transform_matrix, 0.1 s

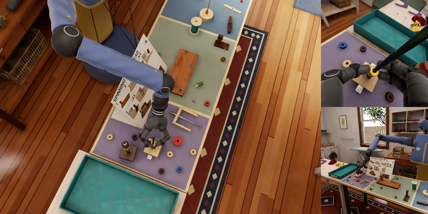R 971 -584 110, 33 -61 -72, -70 -67 24, 15, tips 0 -21 159, 15 15 159, -15 18 160. Base. Camera 1157 -828 1430, -20 30 -93, 78 63 3
matrix: 0.626 -0.704 0.335 0.971 -0.427 -0.669 -0.608 -0.584 0.652 0.238 -0.720 0.110; gripper: 0.015; thumb: 0.000 -0.021 0.159; index: 0.015 0.015 0.159; middle: -0.015 0.018 0.160
base: 0.000 0.000 0.000

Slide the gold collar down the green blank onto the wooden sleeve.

matrix: 0.627 -0.704 0.335 0.971 -0.427 -0.669 -0.609 -0.584 0.652 0.239 -0.720 0.110; gripper: 0.020; thumb: 0.000 -0.024 0.159; index: 0.015 0.018 0.159; middle: -0.015 0.021 0.160
